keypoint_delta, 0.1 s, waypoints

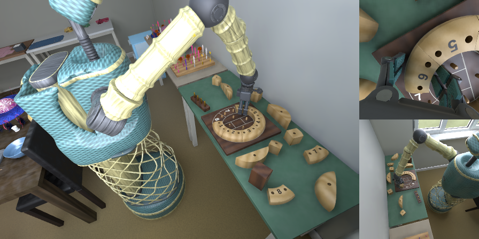R 278 763 794, 0 100 0, -39 0 -92, 75. Base. Camera 803, -11 71 70, 99 15 0

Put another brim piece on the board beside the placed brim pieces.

R503455495499499502499500502 B500500499
